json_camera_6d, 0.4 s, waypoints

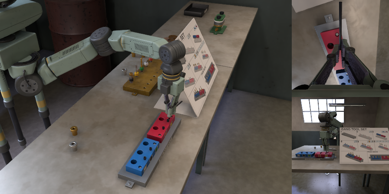R 92 52 1111, 2 83 56, 79 33 -51, 4. Base. Camera 767, -1 -83 -56
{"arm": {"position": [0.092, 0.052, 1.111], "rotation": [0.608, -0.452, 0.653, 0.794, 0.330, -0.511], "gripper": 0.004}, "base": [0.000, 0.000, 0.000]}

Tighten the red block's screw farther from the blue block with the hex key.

{"arm": {"position": [0.090, 0.052, 1.112], "rotation": [0.165, -0.552, 0.817, 0.986, 0.082, -0.143], "gripper": 0.000}, "base": [0.000, 0.000, 0.001]}
